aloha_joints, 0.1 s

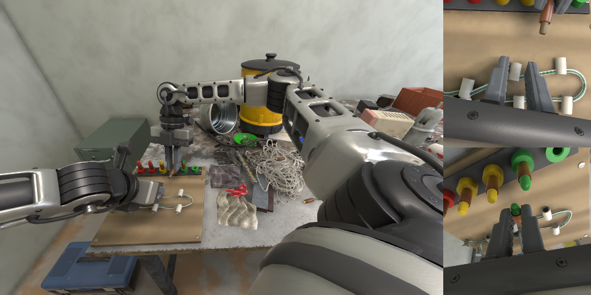R joints 99 48 -103 86 -63 83 89, 466 -213 55, -19 28 -94, -81 -58 -1, 11. L joints 103 6 -113 100 -113 38 -126, 437 -137 33, 35 -51 -79, -83 -56 0, 20. Torso joints 256. Camera 103 -62 384, 58 -57 -58, -70 -71 0
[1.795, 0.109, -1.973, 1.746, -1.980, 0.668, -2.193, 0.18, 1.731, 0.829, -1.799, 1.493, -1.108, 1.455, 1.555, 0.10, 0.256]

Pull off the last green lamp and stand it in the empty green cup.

[1.858, 0.160, -1.948, 1.807, -1.922, 0.695, -2.202, 0.18, 1.875, 0.886, -1.880, 1.768, -1.399, 1.429, 1.741, 0.00, 0.257]
